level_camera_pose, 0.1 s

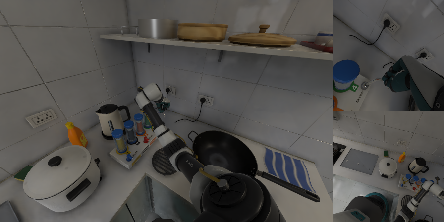R -24 451 638, -1 100 4, 50 -3 86, 0, tips 13 40 124, 23 45 124, 6 49 125, -10 41 62, -21 40 56. Base. Head -45 34. Camera 1466, 1 58 81, 100 -3 0
R494613410499600504550497586000t500500500i500500500m500500500r500500500l500500500 B500500500 E500500

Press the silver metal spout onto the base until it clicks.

R494614410499600504550497586000t503509497i500498499m500497498r500500501l500500501
